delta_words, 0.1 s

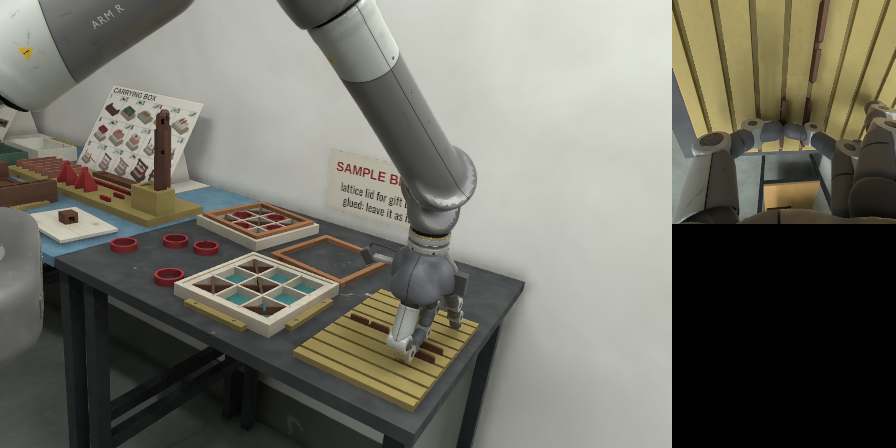R 171 425 712, 5 99 9, 52 -10 85, 0, tips 0 -13 157, 30 110 169, 0 9 159, -30 109 169. Camera 447, 4 31 95, 99 -11 0

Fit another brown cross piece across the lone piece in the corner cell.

R left 10 up 13 away 4 cw 2t500502498i500497502m500497499r500497502
